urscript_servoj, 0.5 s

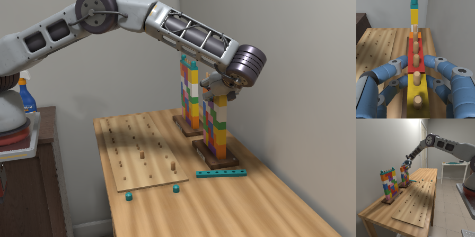R joints 32 60 56 50 101 -40, 895 -179 1056, 3 87 -49, 100 -2 3, 19, tips 19 -16 147, 18 18 147, -18 18 146, -18 -17 146. Torso joints 453. Camera 498 -1220 1386, 24 91 -35, 96 -27 -4
servoj([0.5659, 1.0499, 0.9795, 0.8704, 1.7545, -0.7026])
rq_move(218)
set_thumb([0.019, -0.016, 0.147])
set_index([0.018, 0.018, 0.147])
set_middle([-0.018, 0.018, 0.146])
set_ring([-0.018, -0.017, 0.146])
set_torso([0.453])

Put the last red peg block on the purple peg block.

rq_move(186)
set_thumb([0.019, -0.026, 0.147])
set_index([0.018, 0.027, 0.147])
set_middle([-0.018, 0.026, 0.146])
set_ring([-0.018, -0.026, 0.146])
